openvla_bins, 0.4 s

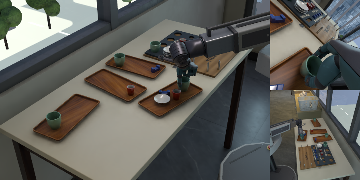R 222 -43 1638, 1 83 56, 49 -49 72, 51, tips 15 14 122, 24 80 123, 6 80 123, -8 29 70, -16 30 61. Base. Camera 1755, -2 -83 -56

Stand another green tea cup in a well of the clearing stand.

128 121 124 128 128 128 99 128 128 128 128 128 127 128 128 128 128 128 125 128 128 127 128 128 128
